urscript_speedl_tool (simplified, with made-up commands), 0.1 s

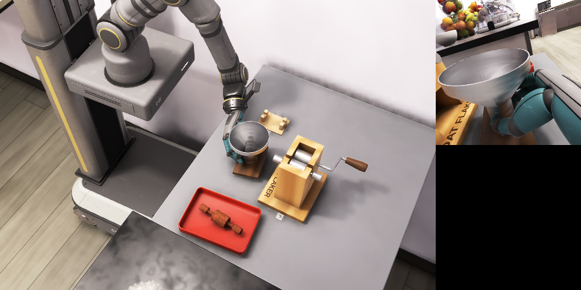R 65 1033 729, 59 47 -66, -75 0 -66, 37, tips 13 19 104, 18 76 107, 3 61 105. Camera 1852, -1 81 59, 100 1 0

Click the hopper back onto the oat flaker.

speedl(in_tool([0.121, 0.001, -0.070, 0.00, 0.00, 0.00]), a=5)
rq_move(190)
set_thumb([0.000, 0.000, 0.000])
set_index([-0.001, -0.010, -0.001])
set_middle([0.002, -0.014, -0.005])
